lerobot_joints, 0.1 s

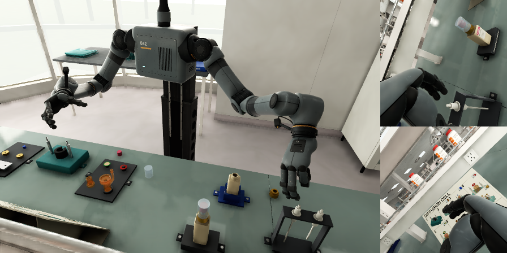R joints 7 33 -8 104 -96 33 -140, 582 -87 305, 19 97 -13, 98 -20 -6, 96, tips 17 -13 122, 29 106 124, 6 107 125, -18 107 121. L joints 11 46 33 85 46 -77 -51, 510 681 221, 12 39 -91, -95 31 0, 59, tips 17 -9 124, 27 -84 125, 6 -84 125, -13 -41 67. Torso joints 763. Camera 1027 576 669, -78 -34 -52, -41 91 3
{"right_j1.pos": 7.1, "right_j2.pos": 32.7, "right_j3.pos": -8.3, "right_j4.pos": 104.2, "right_j5.pos": -96.1, "right_j6.pos": 32.6, "right_j7.pos": -139.6, "right_grip.pos": 100, "right_thumb_x.pos": 16.8, "right_thumb_y.pos": -12.7, "right_thumb_z.pos": 121.9, "right_index_x.pos": 29.1, "right_index_y.pos": 105.9, "right_index_z.pos": 123.5, "right_middle_x.pos": 5.6, "right_middle_y.pos": 107.0, "right_middle_z.pos": 124.6, "right_ring_x.pos": -18.0, "right_ring_y.pos": 106.8, "right_ring_z.pos": 121.1, "left_j1.pos": 10.6, "left_j2.pos": 46.1, "left_j3.pos": 33.2, "left_j4.pos": 85.1, "left_j5.pos": 46.0, "left_j6.pos": -76.8, "left_j7.pos": -51.3, "left_grip.pos": 61, "left_thumb_x.pos": 16.7, "left_thumb_y.pos": -9.2, "left_thumb_z.pos": 123.8, "left_index_x.pos": 27.0, "left_index_y.pos": -84.3, "left_index_z.pos": 125.0, "left_middle_x.pos": 5.6, "left_middle_y.pos": -84.3, "left_middle_z.pos": 124.8, "left_ring_x.pos": -13.1, "left_ring_y.pos": -40.5, "left_ring_z.pos": 66.7, "t1.pos": 762.9}

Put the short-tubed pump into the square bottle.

{"right_j1.pos": 7.1, "right_j2.pos": 32.7, "right_j3.pos": -8.3, "right_j4.pos": 104.2, "right_j5.pos": -96.1, "right_j6.pos": 32.6, "right_j7.pos": -139.7, "right_grip.pos": 100, "right_thumb_x.pos": 16.8, "right_thumb_y.pos": -12.7, "right_thumb_z.pos": 121.9, "right_index_x.pos": 29.1, "right_index_y.pos": 105.9, "right_index_z.pos": 123.5, "right_middle_x.pos": 5.6, "right_middle_y.pos": 107.0, "right_middle_z.pos": 124.6, "right_ring_x.pos": -18.0, "right_ring_y.pos": 106.8, "right_ring_z.pos": 121.1, "left_j1.pos": 18.0, "left_j2.pos": 49.4, "left_j3.pos": 28.7, "left_j4.pos": 74.9, "left_j5.pos": 37.2, "left_j6.pos": -72.4, "left_j7.pos": -41.6, "left_grip.pos": 61, "left_thumb_x.pos": 16.8, "left_thumb_y.pos": -8.7, "left_thumb_z.pos": 123.8, "left_index_x.pos": 27.1, "left_index_y.pos": -84.5, "left_index_z.pos": 125.0, "left_middle_x.pos": 5.6, "left_middle_y.pos": -84.5, "left_middle_z.pos": 124.9, "left_ring_x.pos": -13.3, "left_ring_y.pos": -40.5, "left_ring_z.pos": 66.2, "t1.pos": 762.8}
